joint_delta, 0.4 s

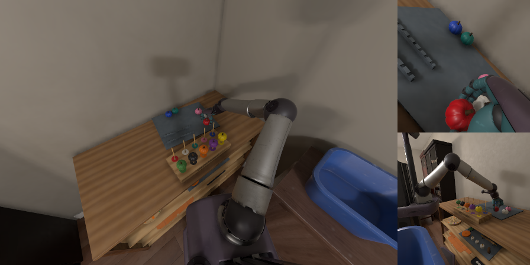R joints 35 63 44 76 -18 27 -43, 685 -13 66, 0 0 -100, 79 61 0, 48, tips 16 15 124, 24 79 125, 6 78 125, -10 42 56, -22 42 52. Torso joints 639. Base. Head -8 50. Camera 19 142 760, 63 -9 -77, -14 -99 0

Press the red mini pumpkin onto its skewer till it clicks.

R508448568563521539480486t501517497i499491499m500491498r500500500l500500499 B500500500
